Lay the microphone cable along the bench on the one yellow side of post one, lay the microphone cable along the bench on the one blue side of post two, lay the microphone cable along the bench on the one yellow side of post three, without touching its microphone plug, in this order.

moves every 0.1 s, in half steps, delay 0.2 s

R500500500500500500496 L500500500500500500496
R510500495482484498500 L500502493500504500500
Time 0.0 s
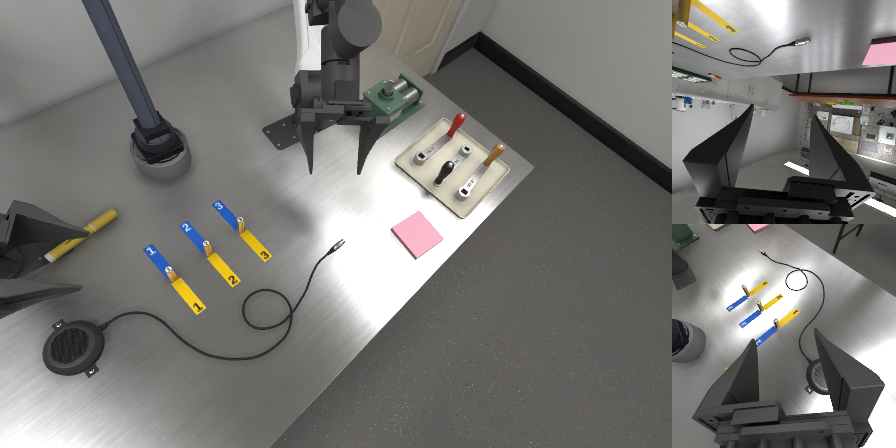C560 R444626300578561510515497401075 L525624343510552415600494507075

R530500486454462498495 L499506483501508498494
R550502477425436496500 L497508470501514498500
R568506467401418493495 L496512457502520497492
R580504453385412485500 L496508446499524494500
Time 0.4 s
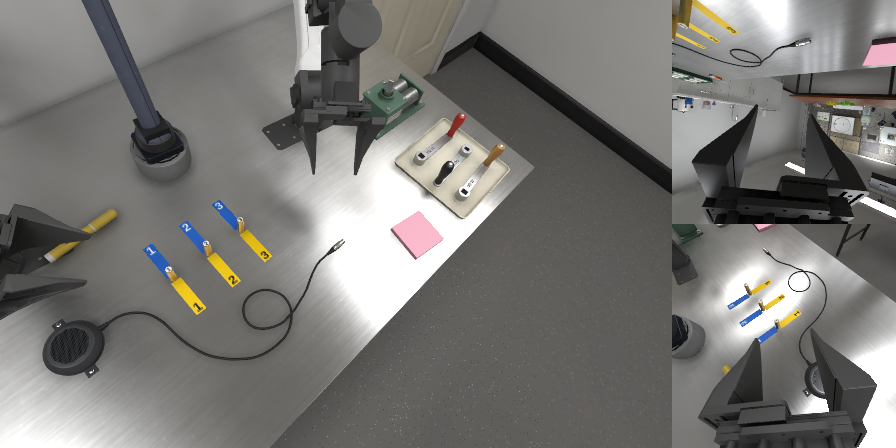C560 R445626301578561513520494402066 L525624343509552415600494507065

R589504447377408478495 L494502433496530495491
R593506449374406472500 L492500425494532494500
R593510449375402470495 L489502418493534496494
R592514453376400468500 L488506420491534495500
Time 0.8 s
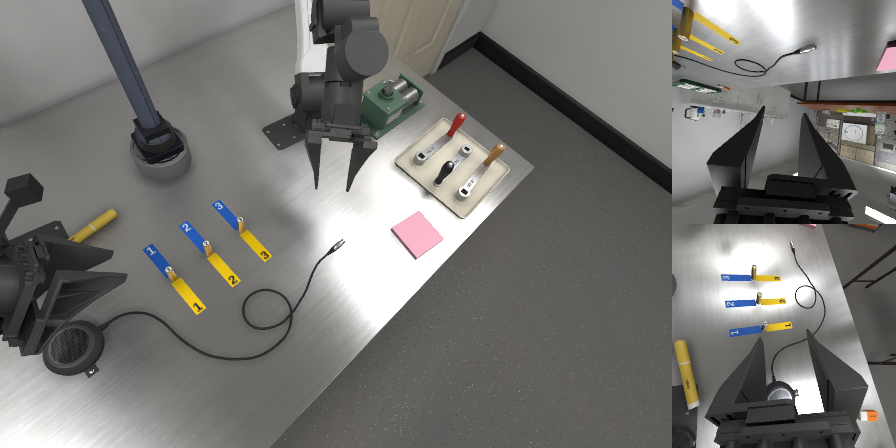C560 R456628299572565522560456433056 L524629337502557418600493497048

R595516457377396467495 L490516425490532496494
R595520460379394463500 L492526434490530496500
R596524463382392463495 L494530437490528496496
R593528463383392461500 L494528437490526496500
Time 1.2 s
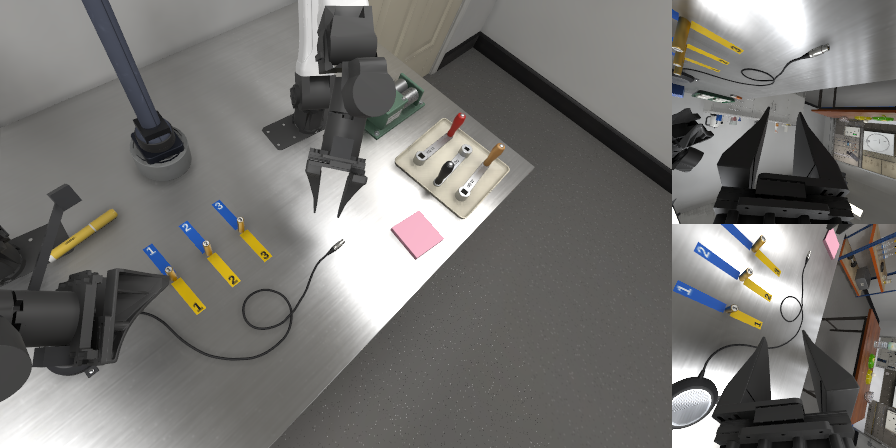C560 R469630296570567523570429493046 L523635329491560420598493483036

R593532468385392462495 L496524439492524498500
R592534470386390460500 L495520440492522498500
R593534471388390461495 L495512440494518499500
R593536471389390460500 L495502440494514499500
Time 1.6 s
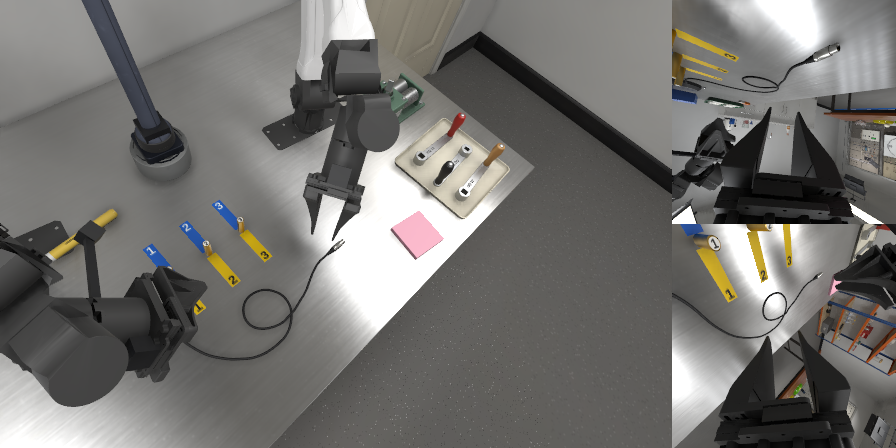C560 R482634294569568525545432558036 L522642322482561422596493473032

R593538471390390458500 L495498440494512499497
R595542472403392459500 L494502449498510499497
R595548472422398463500 L491510461502508501500
R594548473442410472500 L487516471508506502500
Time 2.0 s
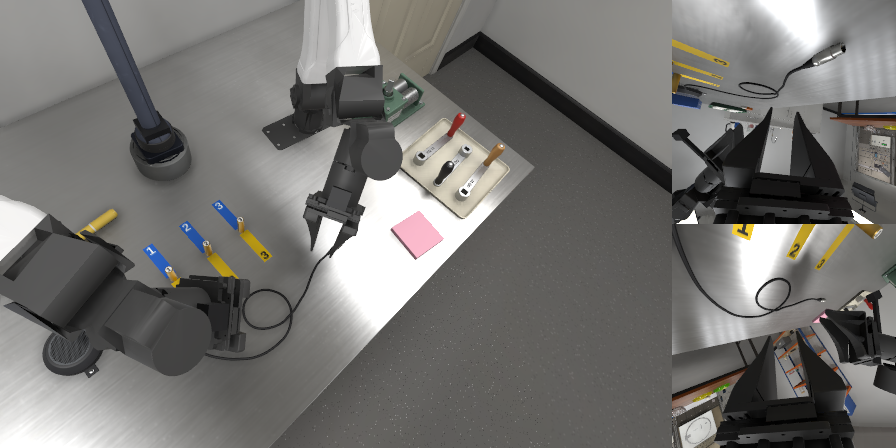C560 R493639293567569528497464593031 L522646316478562425595494468029

R586548483461422479500 L489516477511504502500
R568540493477436488500 L490514482511504502500
R553534502489450495500 L492512486511502502500
R535526508496464502500 L494512494511500502500
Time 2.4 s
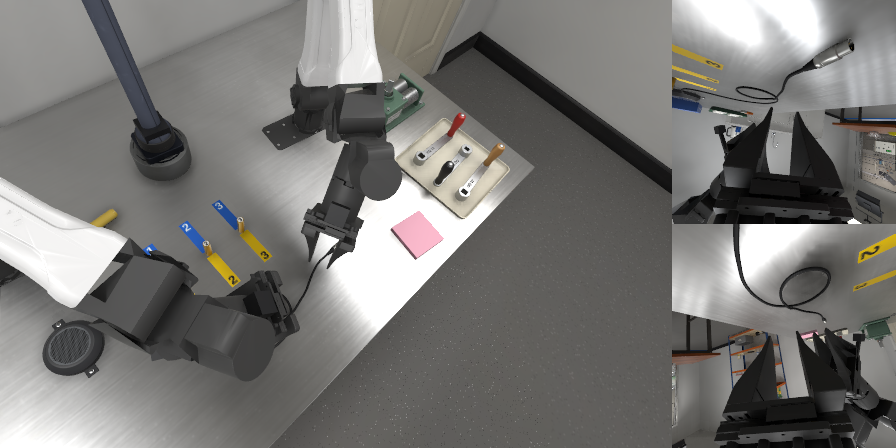C560 R506647289562570535458492591031 L521649313476565428594496466029

R521520508 L497512498
R508514510502484504500
hold
hold
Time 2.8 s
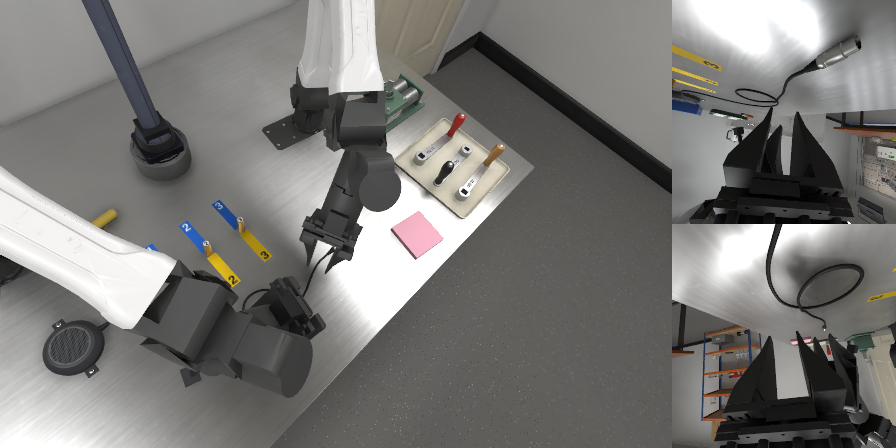C560 R513650288557571541445497583031 L520650312475567430594498465029

R502506508
R505506508503494502496 L498500496503500499497
R503518507504492500500 L495510492504498498500
R500538504507490500497 L488526488503496495500
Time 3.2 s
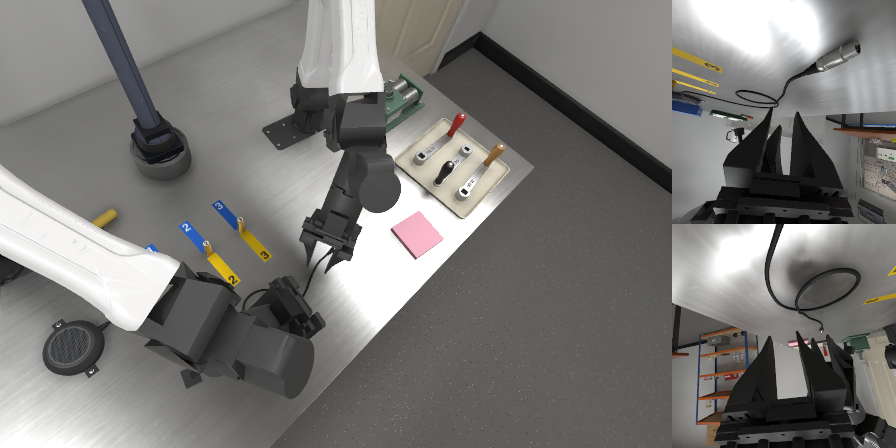C560 R512650288556571542443496582031 L520651312475567430594498465029

R495554504510490499500 L485540486502496492500
R494564501 L488546485
R491566499507492500500 L495544490
R492558498 L500542496
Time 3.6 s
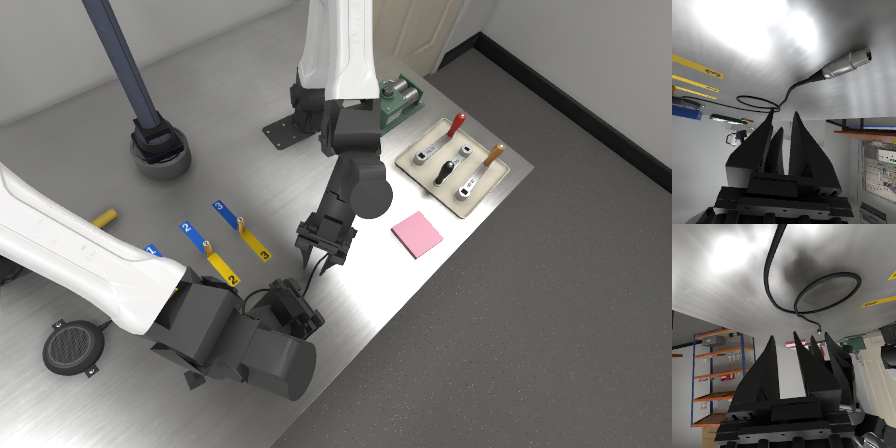C560 R512652288555571545441495581025 L519653311476569432594498465026

R496546495 L501536498
R499538497 L501530498
R499536497502498497500 L501528498
R497536498 L502530501
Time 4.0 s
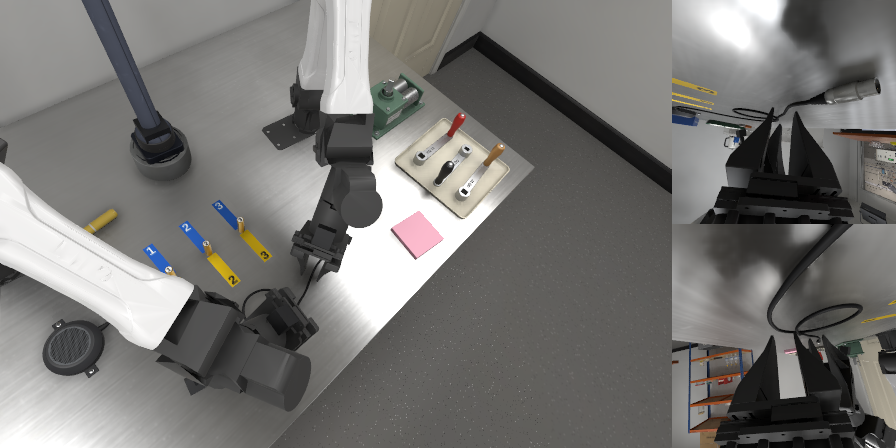C560 R511659288553570547440492579025 L518658311478569431594496466026

R495536497
L502530501
hold
R494532499499500502475 L502530501501500498474
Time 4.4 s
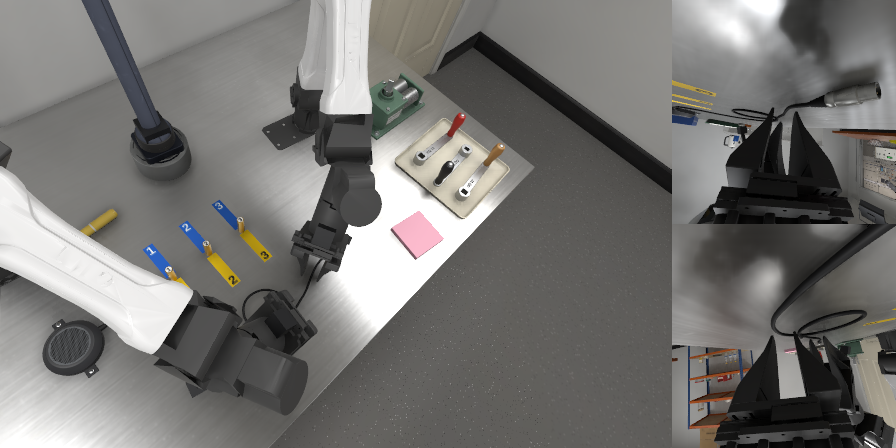C560 R511660288555568548439493579025 L518659311478569430594496466026

hold
hold
hold
R486530503502500508500
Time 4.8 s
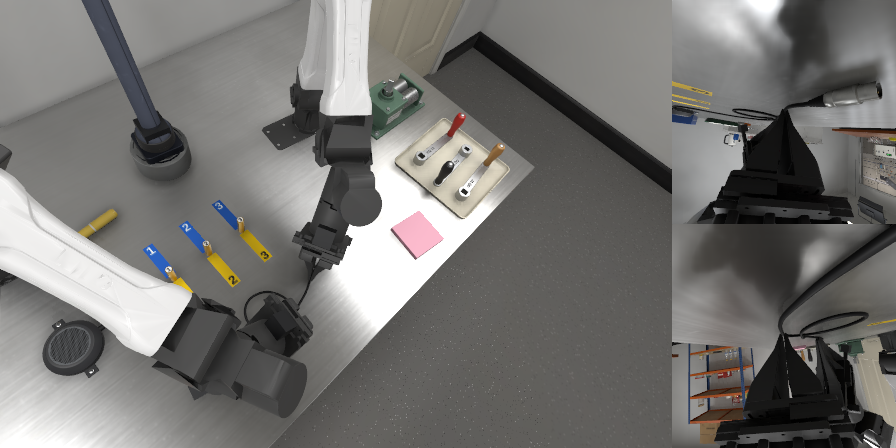C560 R512660287557567548439495579000 L518659310479567429594495467001

R484514499 L500518507503500499500
R482484496503498507500 L502498508
R479448499504500505500 L506472513500500500500
R478408512505502503500 L511446521497502501500
R481378538503506499500 L520422536496508502500
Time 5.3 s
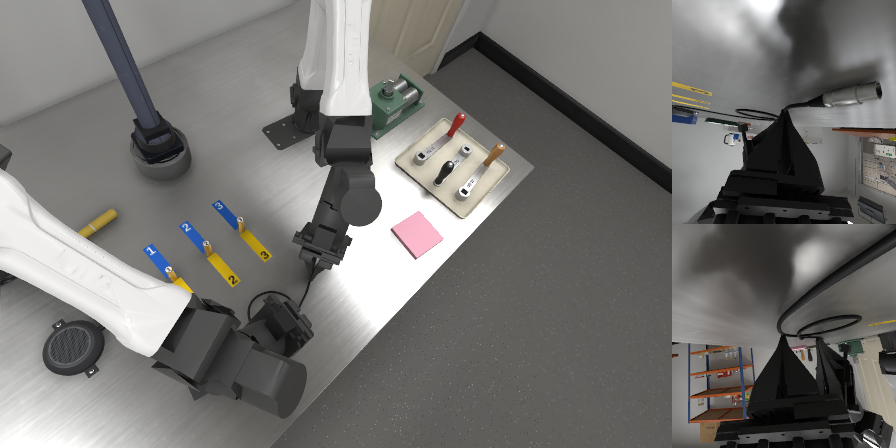C560 R512660287556567548439495579000 L519658310479567429594495467001

R486360572500510493500 L533408546494516501500
R483368600499516490500 L541412558496524502500
R472398626501520494500 L543426571499532502500
R450440634504524500500 L536442583502538501500
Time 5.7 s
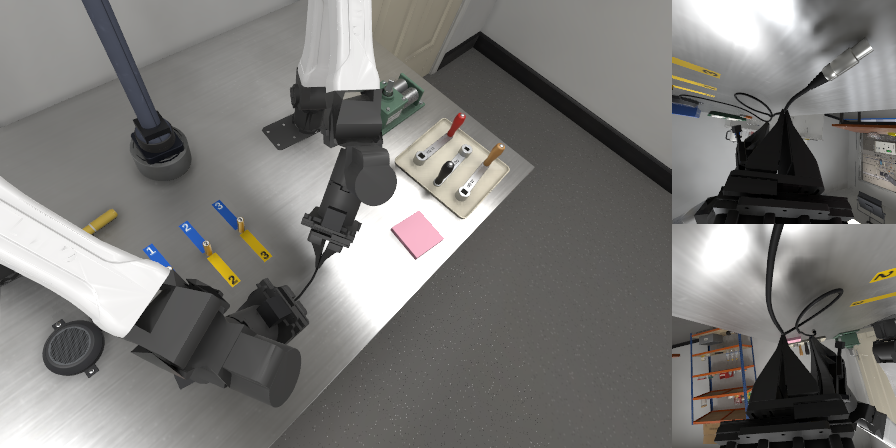C560 R509647291557567548440494580000 L523649314478565427594494466001

R441466626505528503500 L524456590503544502500
R444476609503530502500 L511464589503546502500
R450474596504528498500 L501468583502548504500
R463474578503526495500 L492474570500546504500
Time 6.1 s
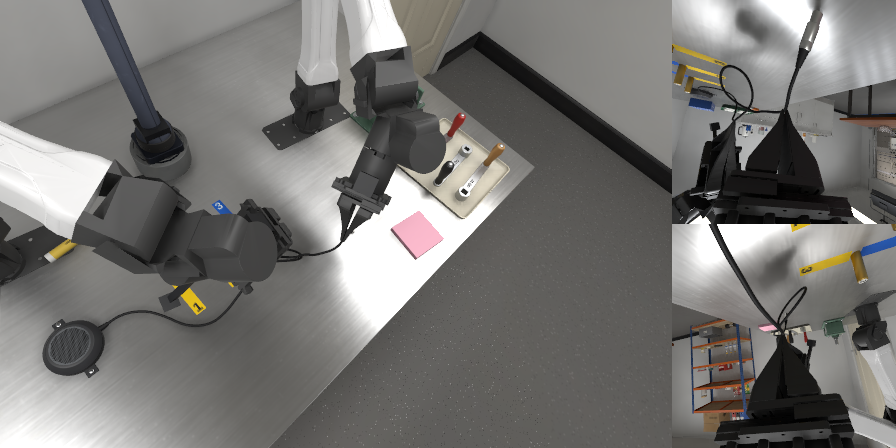C560 R502637313560566546443494582000 L532640323471565429590492457001

R472482560 L487478560500540504500
R481490542502520497500 L485484547499534506500
R487496525 L485488535499528506500
R494498510
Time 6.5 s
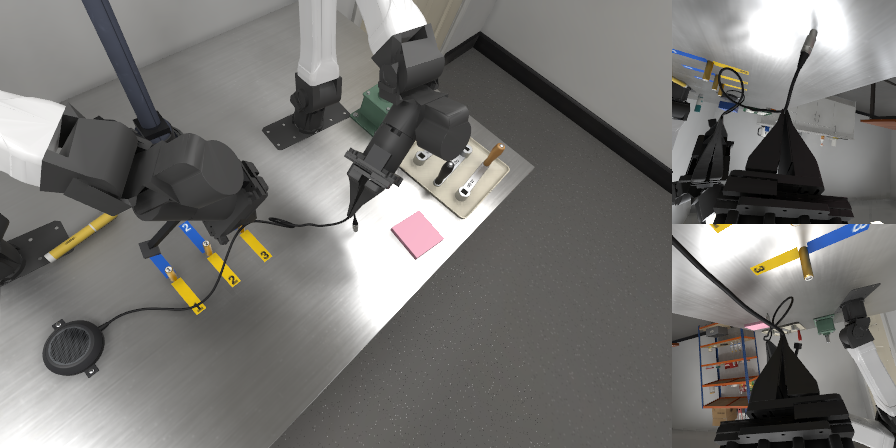C560 R495634327563565543449493586000 L534638332460566436582494443001

R498496503
R500494500500508496500
hold
hold
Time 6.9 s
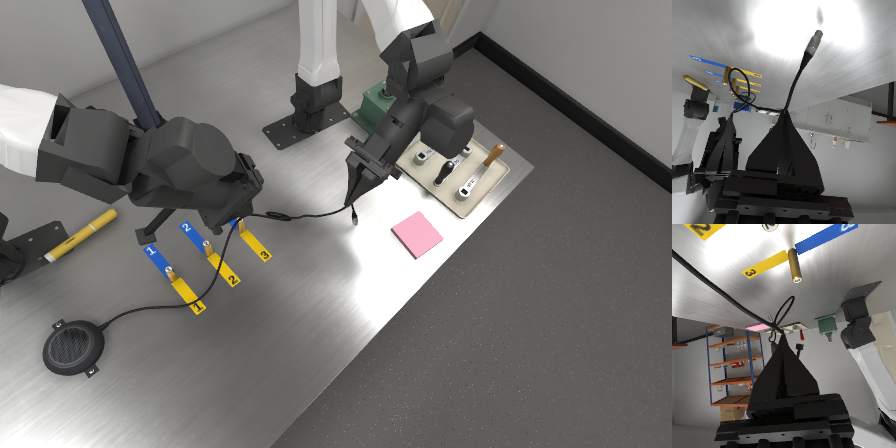C560 R494634329565565540453493588000 L533638336454566440577495436001

hold
hold
hold
hold
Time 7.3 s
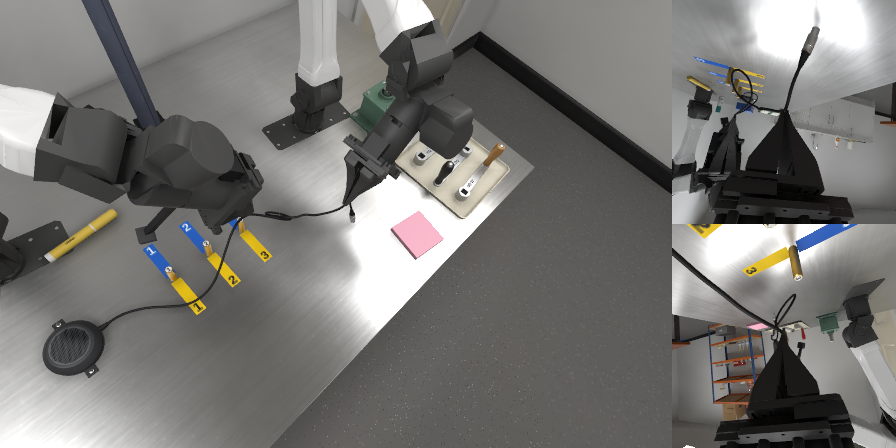C560 R494634329566564539454493588000 L532638337453566441576496435001

hold
hold
hold
hold
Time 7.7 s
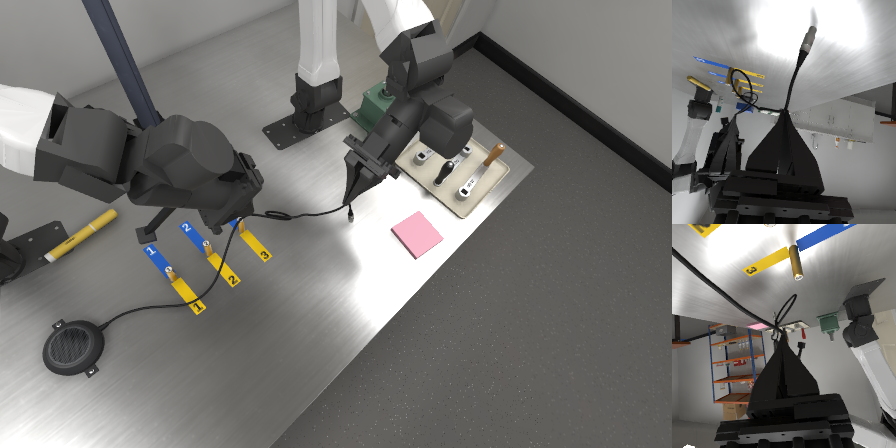C560 R494634329566564539454493589000 L532638337453566441576496435001

hold
hold
hold
hold
